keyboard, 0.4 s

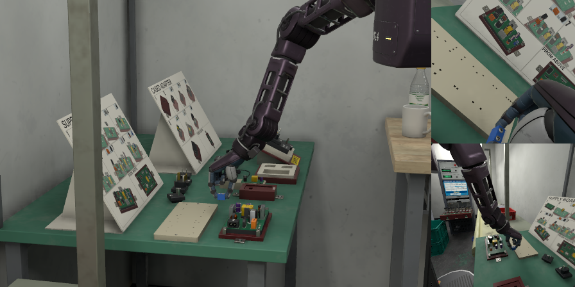R 19 528 1750, 0 100 1, -98 0 19, 7, tips 13 25 104, 13 53 105, 6 37 56, -8 34 51, -18 34 46. Base. Camera 579, 0 22 98, 100 -1 0

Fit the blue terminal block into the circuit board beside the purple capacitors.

> d57 f5 s30 x7 middle 0 0 -2 ring 0 0 -2 little 0 0 -1
